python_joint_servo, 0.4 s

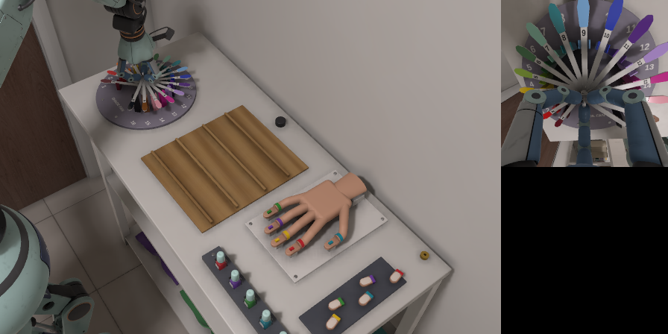R joints -31 43 89 -4 37 163, 481 303 858, 6 6 -100, -63 -77 -9, 11, tips 0 -13 133, 12 6 133, -12 7 132. Torso joints 281. Base. Camera 78 -766 1829, 37 52 -77, 82 -57 0
arm.servo_j([-0.532, 0.751, 1.551, -0.073, 0.642, 2.839])
arm.gripper.move(0.011)
arm.move_thumb(0.000, -0.013, 0.133)
arm.move_index(0.012, 0.006, 0.133)
arm.move_middle(-0.012, 0.007, 0.132)
torso.move(0.281)
base.move(0.000, 0.000, 0.000)

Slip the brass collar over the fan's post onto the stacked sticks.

arm.servo_j([-0.536, 0.698, 1.553, -0.070, 0.693, 2.837])
arm.gripper.move(0.023)
arm.move_thumb(0.000, -0.019, 0.133)
arm.move_index(0.017, 0.009, 0.133)
arm.move_middle(-0.017, 0.009, 0.132)
